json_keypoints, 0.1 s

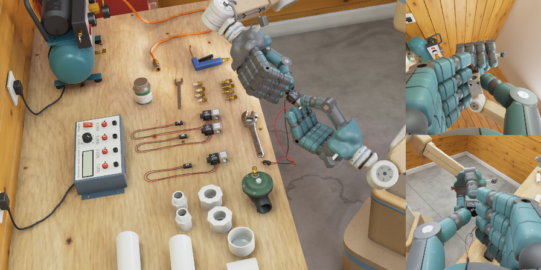R 549 -268 1213, 15 87 -47, 98 -7 17, 7, tips 0 -18 179, 43 16 183, 14 16 183, -14 16 183, -43 16 183. L 564 -193 1171, -3 -90 43, -24 42 87, 12, tips 0 24 180, 43 -14 183, 14 -14 183, -14 -14 183, -43 -14 183. Camera 1690 514 2359, -52 -51 -69, -61 78 -11
{"right": {"points": [531.7, -372.2, 1270.1, 535.9, -266.9, 1211.0, 562.9, -268.9, 1215.7], "thumb": [0.0, -17.8, 179.3], "index": [42.7, 15.5, 182.9], "middle": [14.2, 15.5, 182.9], "ring": [-14.2, 15.5, 182.9], "little": [-42.7, 15.5, 182.9]}, "left": {"points": [567.6, -85.0, 1119.8, 559.8, -186.7, 1185.2, 567.6, -200.3, 1156.9], "thumb": [0.0, 24.4, 179.6], "index": [42.7, -13.7, 182.7], "middle": [14.2, -13.7, 182.7], "ring": [-14.2, -13.8, 182.7], "little": [-42.7, -13.7, 182.7]}}

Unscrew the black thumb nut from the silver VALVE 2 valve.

{"right": {"points": [532.6, -376.9, 1272.9, 537.9, -271.7, 1214.1, 562.2, -273.5, 1218.4], "thumb": [0.0, -15.8, 178.3], "index": [42.7, 14.5, 182.9], "middle": [14.2, 14.5, 182.9], "ring": [-14.2, 14.5, 182.9], "little": [-42.7, 14.5, 182.9]}, "left": {"points": [568.0, -84.8, 1120.2, 561.6, -188.9, 1180.3, 566.5, -197.4, 1162.7], "thumb": [0.0, 1.3, 171.4], "index": [42.7, -3.7, 178.7], "middle": [14.2, -1.7, 177.7], "ring": [-14.2, 1.2, 175.7], "little": [-42.7, -3.7, 178.7]}}
